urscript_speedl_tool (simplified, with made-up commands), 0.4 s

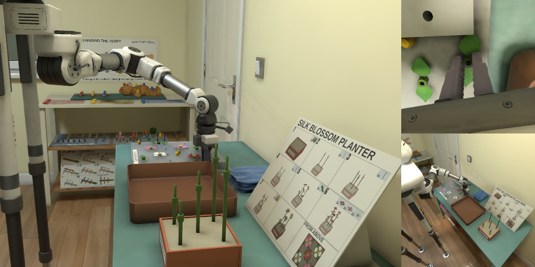R 28 440 1352, 1 100 0, 37 0 -93, 12. Base. Camera 466, 1 23 97, 100 -2 0

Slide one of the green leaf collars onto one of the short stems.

speedl(in_tool([0.000, -0.001, -0.043, 0.00, 0.00, 0.00]), a=5)
rq_move(238)
set_base([0.000, 0.000, 0.000])
